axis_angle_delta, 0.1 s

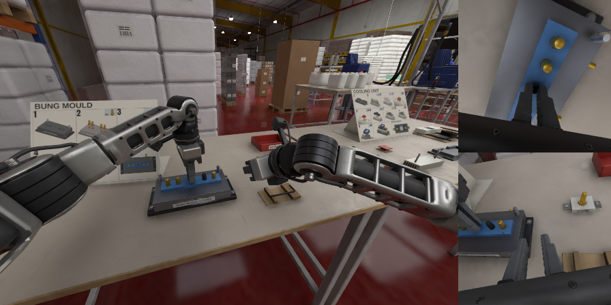R 521 -105 969, 75 32 -58, 39 -92 0, 20. L 566 71 920, 0 0 -100, 94 34 0, 8. Base. Head -5 27. Camera 131 -8 1220, 89 -8 -45, -9 -100 0

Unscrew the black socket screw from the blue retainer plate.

right position: 0.0 0.0 0.0
left position: 0.0 0.1 -0.1; rotation: 0.00 0.00 -1.00 12.5; gripper: 2.3
base: 0.0 0.0 0.0
head: -0.1 0.0
